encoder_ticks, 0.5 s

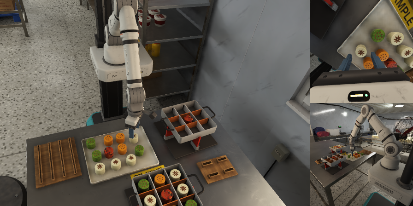R joints 5 41 104 0 34 -56, 592 -49 79, 0 0 -100, 77 -63 0, 58. Torso joints 539. Base. Camera 1299 -291 933, -67 32 -67, 36 93 8
2107,2516,3235,2048,2439,1411,58,539,0,0,2048

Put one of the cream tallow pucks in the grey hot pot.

2108,2528,3235,2049,2427,1409,58,539,0,0,2048
